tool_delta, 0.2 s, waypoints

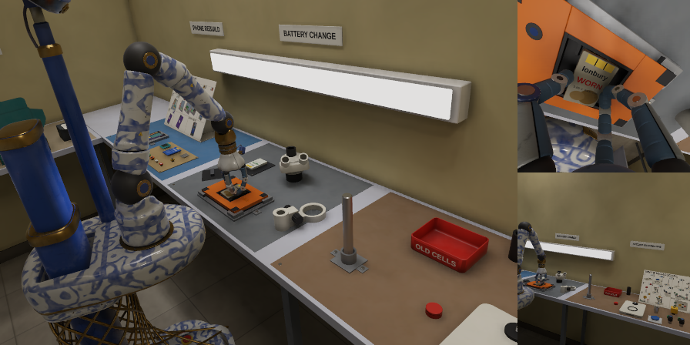R -161 672 1209, 4 100 -5, 59 -6 -81, 28, tips 0 -53 146, 4 5 147, -4 5 147. Base. Camera 715, -6 45 89, 99 12 0

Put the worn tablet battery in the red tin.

R500501489500500500518t500544487i459474449m540474449 B500500500
